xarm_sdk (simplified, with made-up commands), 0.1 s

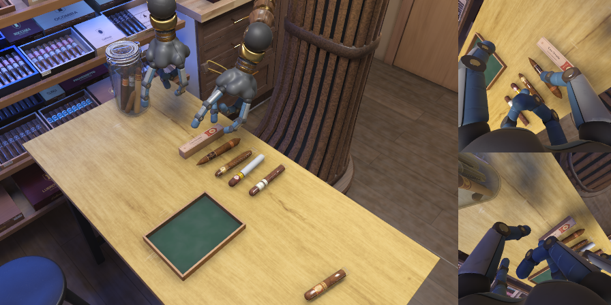R 570 -135 929, 0 0 -100, 0 100 0, 30, tips 0 -25 179, -26 0 113, 0 25 179, -109 0 179. L 542 64 882, 50 -4 -87, -6 -100 0, 40, tips 0 30 179, 110 0 179, 0 -30 179, 26 0 113. Camera 1186 754 1703, -49 -50 -71, -71 70 0
right.set_servo_cartesian([570.2, -134.7, 929.1, 179.9, -0.1, 180.0])
right.set_gripper_position(132)
right.move_thumb(0.0, -24.8, 179.1)
right.move_index(-25.8, 0.0, 113.5)
right.move_middle(0.0, 25.1, 178.9)
right.move_ring(-109.4, 0.0, 179.0)
left.set_servo_cartesian([541.7, 64.2, 882.2, 179.7, -29.8, -3.5])
left.set_gripper_position(174)
left.move_thumb(0.0, 29.8, 178.7)
left.move_index(109.8, 0.0, 178.8)
left.move_middle(0.0, -29.9, 179.0)
left.move_ring(25.9, 0.0, 113.5)

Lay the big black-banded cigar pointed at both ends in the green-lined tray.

right.set_servo_cartesian([570.5, -135.0, 910.2, 180.0, -0.1, 180.0])
right.set_gripper_position(129)
right.move_thumb(0.0, -24.6, 179.0)
right.move_index(-25.7, 0.0, 113.7)
right.move_middle(0.0, 24.7, 178.6)
left.set_servo_cartesian([541.3, 64.6, 863.6, 179.7, -29.8, -3.5])
left.set_gripper_position(176)
left.move_thumb(0.0, 30.2, 179.3)
left.move_middle(0.0, -29.6, 178.5)
left.move_ring(26.3, 0.0, 114.0)
